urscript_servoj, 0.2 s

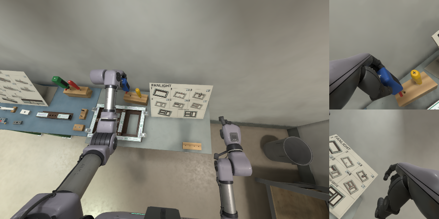R joints -32 9 129 0 -23 0, 402 -293 296, 61 -6 -79, 79 14 60, 31, tips 15 14 110, 24 78 111, 5 43 74, -11 40 66, -27 38 60. L joints 32 8 73 13 -69 -8, 652 316 256, -1 -2 -100, -100 10 1, 36, tips 16 -21 125, 23 -72 125, 5 -72 125, -12 -66 122, -32 -67 109. Torso joints 707. Base. Camera 216 4 944, 36 3 -93, 8 -100 0
servoj([-0.5510, 0.1490, 2.2465, -0.0081, -0.3943, 0.0056]) # right
rq_move(172) # right
set_thumb([0.015, 0.014, 0.110]) # right
set_index([0.024, 0.078, 0.111]) # right
set_middle([0.005, 0.043, 0.074]) # right
set_ring([-0.011, 0.040, 0.066]) # right
set_little([-0.027, 0.038, 0.060]) # right
servoj([0.5633, 0.1318, 1.2670, 0.2256, -1.2068, -0.1372]) # left
rq_move(160) # left
set_thumb([0.016, -0.021, 0.125]) # left
set_index([0.023, -0.072, 0.125]) # left
set_middle([0.005, -0.072, 0.125]) # left
set_ring([-0.012, -0.066, 0.122]) # left
set_little([-0.032, -0.067, 0.109]) # left
set_torso([0.707])
set_base([0.000, 0.000, 0.0000])

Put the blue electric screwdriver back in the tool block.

set_ring([-0.011, 0.040, 0.065]) # right
set_little([-0.027, 0.038, 0.059]) # right
servoj([0.5600, 0.1305, 1.2527, 0.2259, -1.1895, -0.1406]) # left
rq_move(201) # left
set_thumb([0.021, -0.061, 0.109]) # left
set_index([0.021, -0.047, 0.117]) # left
set_middle([0.004, -0.057, 0.120]) # left
set_ring([-0.013, -0.066, 0.122]) # left
set_little([-0.033, -0.067, 0.109]) # left
